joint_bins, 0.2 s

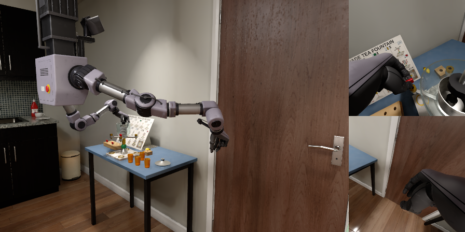R joints 37 58 37 80 -73 -45, 467 -707 236, 3 26 -96, 100 2 4, 19, tips 14 30 125, 22 64 125, 5 63 125, -11 40 66, -27 38 60. L joints 20 3 100 18 -82 4, 580 226 222, 0 -26 -97, -100 8 -2, 2, tips 15 -38 124, 21 -55 126, 5 -55 125, -12 -43 55, -28 -40 51. Torso joints 618. Base. Camera -493 -1305 557, 73 67 -13, 68 -74 1

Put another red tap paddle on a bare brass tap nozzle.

127 128 129 128 128 128 50 128 128 128 128 128 128 128 128 128 128 128 128 128 128 128 128 129 128 129 128 128 0 128 128 128 128 128 128 128 128 128 128 128 128 128 128 128 128 128 128 128
